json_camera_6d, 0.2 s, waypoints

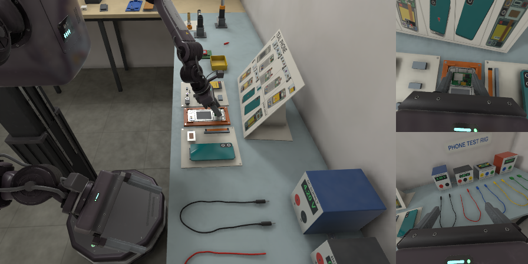R -102 173 467, 88 39 27, -15 77 -62, 110. L 85 -96 975, 52 56 64, 6 73 -69, 47. Base. Camera 681, 0 -69 -73
{"right": {"position": [-0.102, 0.173, 0.467], "rotation": [0.446, -0.511, -0.735, -0.150, 0.767, -0.624], "gripper": 0.110}, "left": {"position": [0.085, -0.096, 0.975], "rotation": [0.853, -0.392, -0.345, 0.056, 0.726, -0.685], "gripper": 0.047}, "base": [0.000, 0.000, 0.000]}

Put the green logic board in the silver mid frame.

{"right": {"position": [-0.102, 0.172, 0.467], "rotation": [0.445, -0.512, -0.735, -0.150, 0.767, -0.624], "gripper": 0.110}, "left": {"position": [0.084, -0.083, 0.975], "rotation": [0.852, -0.393, -0.346, 0.055, 0.724, -0.687], "gripper": 0.045}, "base": [0.000, 0.000, 0.000]}
